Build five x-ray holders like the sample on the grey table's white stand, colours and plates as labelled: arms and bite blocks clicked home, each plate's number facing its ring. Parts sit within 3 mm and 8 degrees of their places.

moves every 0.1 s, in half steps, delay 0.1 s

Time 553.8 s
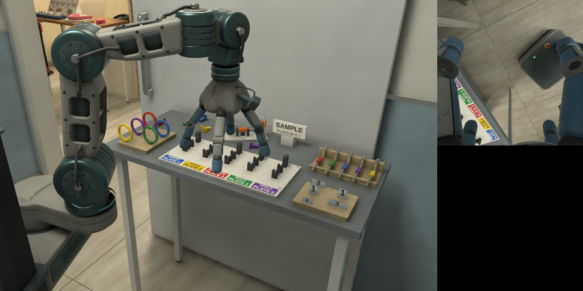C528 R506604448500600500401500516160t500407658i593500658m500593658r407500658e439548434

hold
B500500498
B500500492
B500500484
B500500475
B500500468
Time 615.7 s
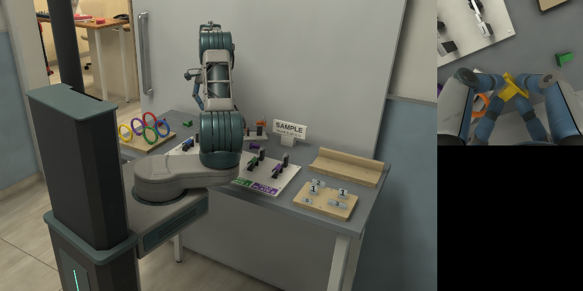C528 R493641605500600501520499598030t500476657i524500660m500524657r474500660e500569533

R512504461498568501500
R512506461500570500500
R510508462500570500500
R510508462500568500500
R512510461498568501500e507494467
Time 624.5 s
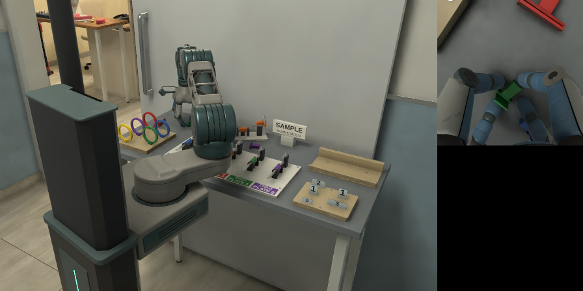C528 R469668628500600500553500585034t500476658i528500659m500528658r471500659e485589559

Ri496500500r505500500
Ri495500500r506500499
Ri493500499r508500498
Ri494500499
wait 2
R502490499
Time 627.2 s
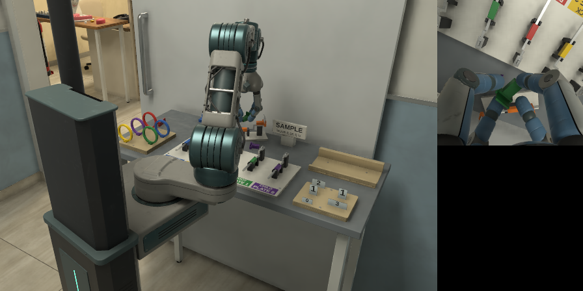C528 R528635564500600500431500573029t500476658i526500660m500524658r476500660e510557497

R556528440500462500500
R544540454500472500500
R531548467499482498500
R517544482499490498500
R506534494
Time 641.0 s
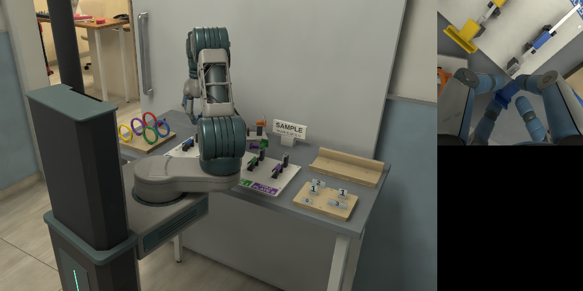C528 R483648588500600501414500551029t500476657i522500659m500524658r473500661e496564520

R502500484
R499500496
R500500500497500499500
hold
hold
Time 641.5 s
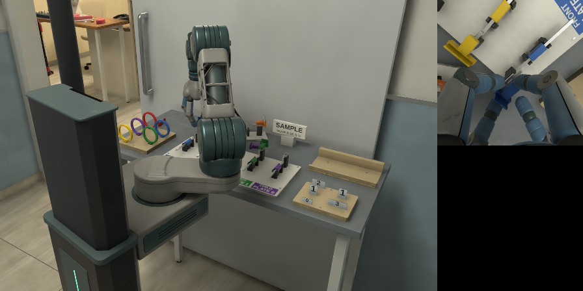C528 R483648584500600500414500551029t500476657i522500659m500524658r473500661e496562516

R500506500502500499500
R500512500
R499518498502500499500
R499520498503500498500
R499518498
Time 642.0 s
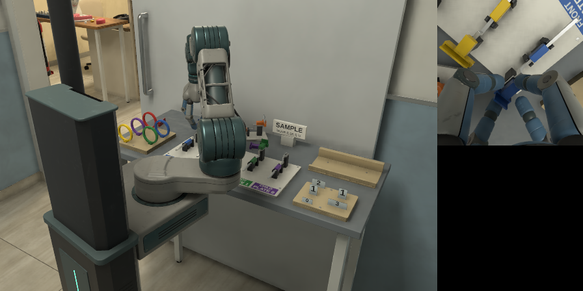C528 R483651584501600501414501551029t500476657i522500659m500524658r473500661e496563517

R500514500
hold
hold
hold
hold
R502504503487500509500t500505500i495500498m500495500r509500497
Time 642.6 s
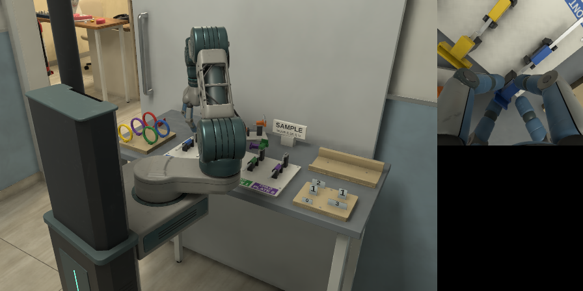C528 R483653584502600502414501551029t500476657i522500659m500524658r473500661e495563517

R503504505475500517500
R506506506480500513500t500505500m500495500r509500497e522530540
R503504501t500505500m500495500e510518515
R501502497498500501500t500505500i494500498m500495500
Rt500505500m500495500
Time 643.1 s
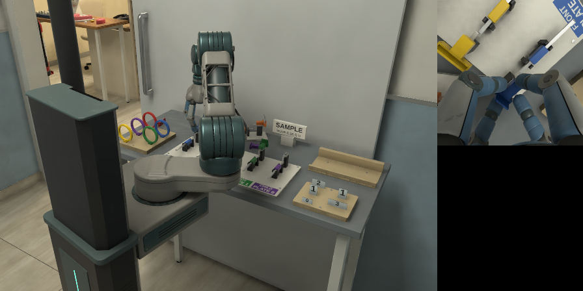C528 R484653585494599490414500551018t500482657i524500660m500519658r474500660e499567524

Rt500500499m500495500
R499504498t500503499i490500496m500495498r511500496
R499510498t500510495i479500490m500486492r522500490
R499516498t500517491i470500483m500477485r531500483
R501520497t500518489i467500481m500474483r534500481
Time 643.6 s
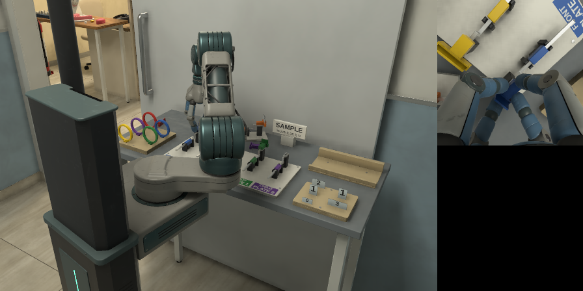C528 R484654585494599490414500551011t500485657i523500659m500515657r475500659e499568524

R501522497t500517490m500475484
R501522497499500498500
R499520496501500497500
R499516496
R501508497
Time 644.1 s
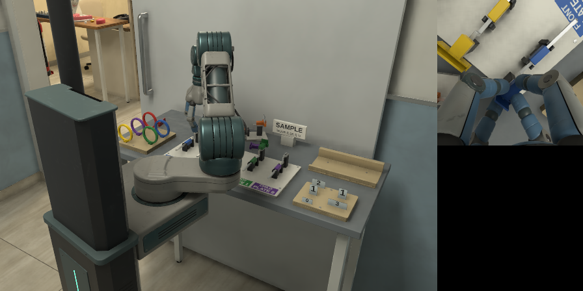C528 R484654585495600492414500551010t500485656i523500659m500514657r476500659e498567523

R499502498
R499496498497500502500
hold
hold
hold
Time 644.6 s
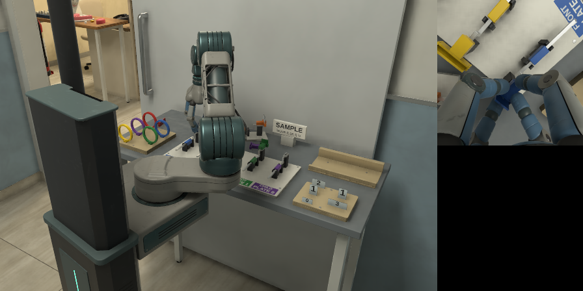C528 R484654585494599491414500551010t500485656i523500659m500514657r476500659e499567523

R499496498
hold
R499494498
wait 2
R499496498t500513493i475500487m500481488r526500487
R499498498t500504498i491500497m500493497r509500497
Rt500499500i501500500m500501500r499500500
Rt500497500i503500500m500503500r497500500
R499486498t500495499i505500499m500505499r495500499
R498472501500502500500t500484500i512500498m500517499r488500498
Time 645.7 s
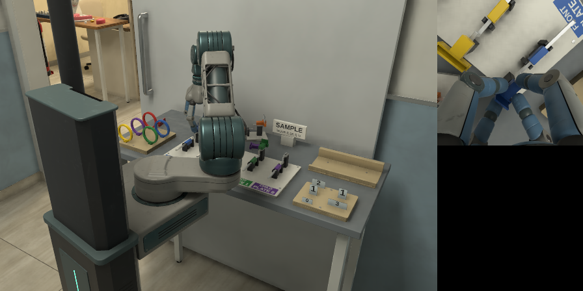C528 R483653585494599491414500550015t500483657i525500660m500517657r472500660e499567523

R489458512500510500500i508500498m500515500
R476456526500522500500t500490501i504500499r497500499
R455470547502538499500r503500499
R437488564502552496500
R428506575502560496500i499500500
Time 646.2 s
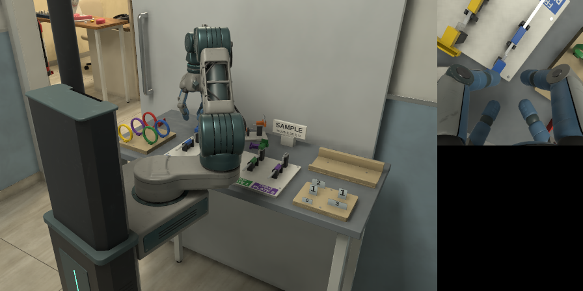C528 R476644592493600493426500568045t500468657i533500658m500532657r466500658e498565527

R424518580504564495500
R423526578504564495500
R423528578504564495500e445538568
R424530580504564495500e440542569
R424530577504564495500e434542571
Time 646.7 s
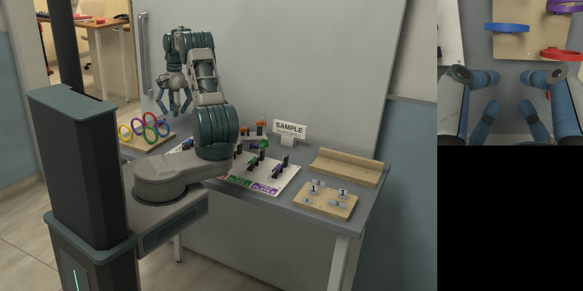C528 R456649613496600498476501597045t500468657i532500658m500532657r467500657e485572546

R428530575503560493500e431542566
R435528568501554494500e434544563
R451520550502540496500
R471512532503526498500
R487504513502514499500
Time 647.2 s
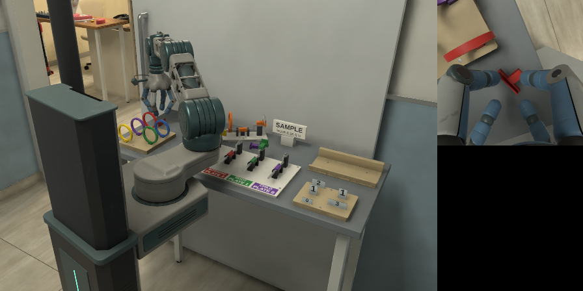C528 R440656630500600499523501597045t500468657i532500658m500532657r467500657e468583564

hold
hold
R500500500
R500502500
R500510500
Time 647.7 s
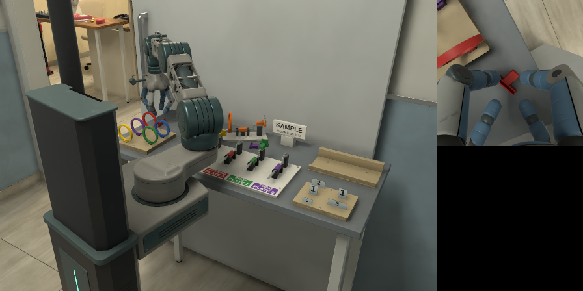C528 R439656631500600500527500596045t500468657i532500658m500532657r467500657e466584565

R502520499
R502538499
R502550499
R502542499
R502528499
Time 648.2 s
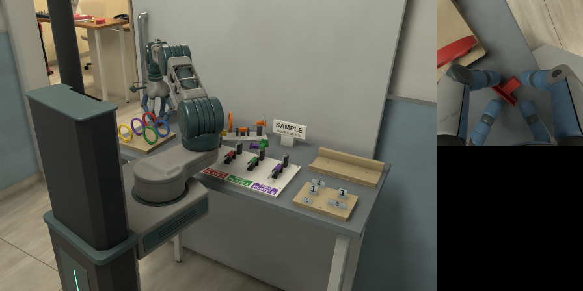C528 R439665631500600499527500596045t500468657i532500658m500532657r467500657e466587566

R500514500
R500504500
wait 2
Rt500508500i496500501m500496501r504500501
R500500500
Ri496500501m500495501r504500501
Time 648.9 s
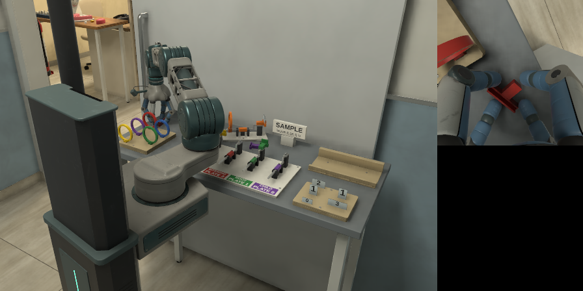C528 R439668631500600500527500596040t500472658i531500658m500531658r469500658e466588566

Ri495500501m500494500r504500501
Rr505500500
Ri495500500m500497499r506500499
Ri494500499r507500498
Ri494500499r507500499
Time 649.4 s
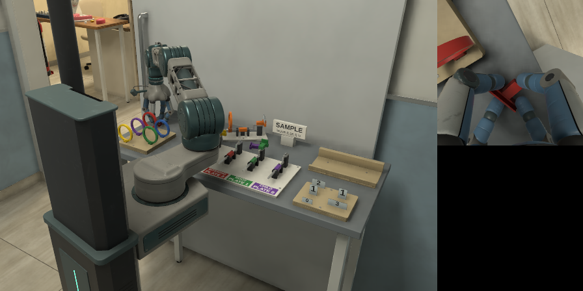C528 R439668631500600500527500596030t500476657i526500660m500525658r474500659e466588566

Ri495500499
hold
hold
R502490499
R503474498500498500500
R511454491500494500500
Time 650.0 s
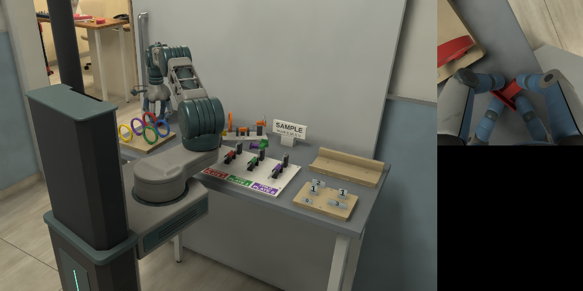C528 R439667631500600500527500596029t500476657i526500660m500524657r475500659e466588566

R519442482500490500500
R536440471500484500500e531468467
R550444459500478500500
R564450448500472500500
R571456440499468498500
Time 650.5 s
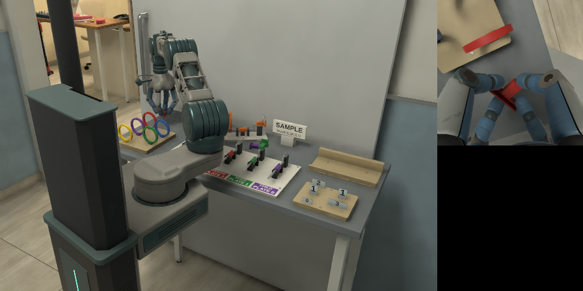C528 R446653625500600500515500599029t500476657i526500660m500524657r475500659e473579558

R577464436499466498500
R579472435497464499500
R581478434498464501500
R580482432498464501500
R581484431497464499500
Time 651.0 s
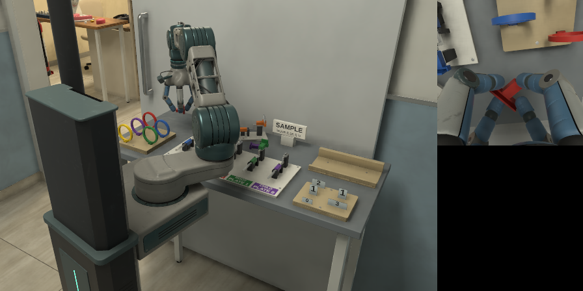C528 R467644608500600501483499599029t500476657i526500660m500524657r475500659e487567540

R582486433499464498500e544476429
R582488433499464498500e537482427
R581488431497464499500
R580488432497462499500
R581492434498462501500
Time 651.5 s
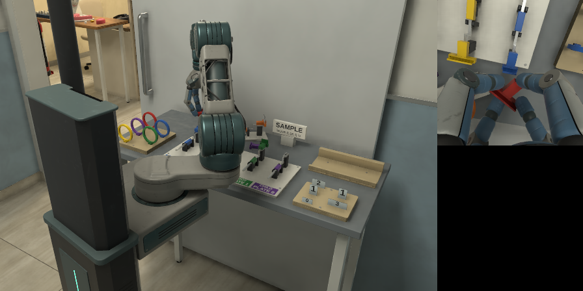C528 R489640590500600501451500587029t500476657i526500660m500524657r475500659e499560520

R582492433500464500500
R582496433499464498500
R578504433499464498500
R576512437497466499500
R565522447497470499500
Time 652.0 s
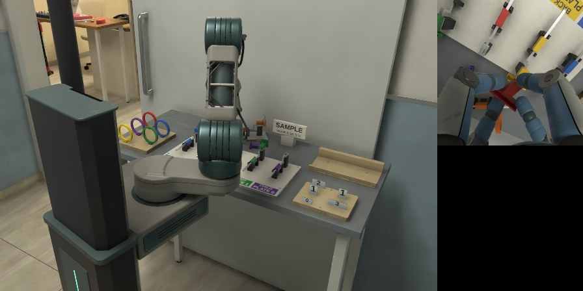C528 R512640570500600501422500563029t500476657i526500660m500524657r475500659e507554499

R550534459500478500500
R528534477500488500500
R512528489499494498500
R503516498
hold
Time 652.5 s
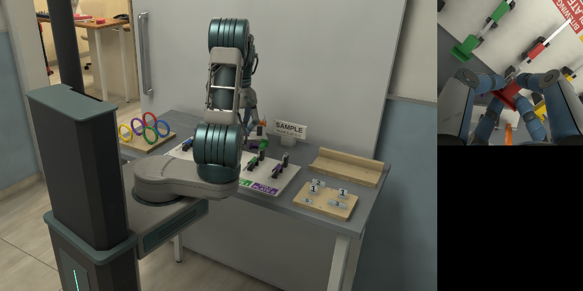C528 R521647562500600500414500551029t500476657i525500660m500524657r475500659e509554497

hold
hold
R499506503
R499512503
R501518502
